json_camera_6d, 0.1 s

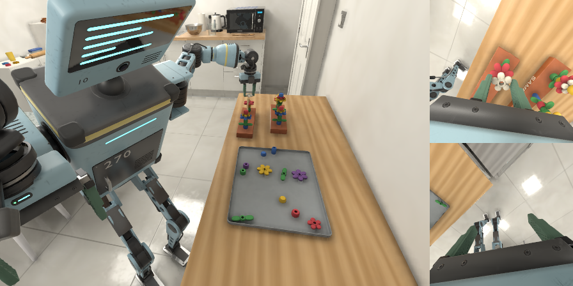R -225 139 311, 5 81 58, -64 47 -61, 110. L 198 -286 1248, 5 82 58, 99 -10 6, 40. Base. Camera 1429, -5 -81 -58
{"right": {"position": [-0.225, 0.139, 0.311], "rotation": [0.766, 0.345, -0.542, -0.641, 0.472, -0.606], "gripper": 0.110}, "left": {"position": [0.198, -0.286, 1.248], "rotation": [-0.105, -0.570, 0.815, 0.993, -0.100, 0.059], "gripper": 0.040}, "base": [0.000, 0.000, 0.000]}

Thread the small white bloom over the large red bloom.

{"right": {"position": [-0.225, 0.140, 0.311], "rotation": [0.766, 0.345, -0.542, -0.641, 0.471, -0.606], "gripper": 0.110}, "left": {"position": [0.199, -0.271, 1.259], "rotation": [-0.103, -0.570, 0.815, 0.993, -0.100, 0.055], "gripper": 0.039}, "base": [0.000, 0.000, 0.000]}
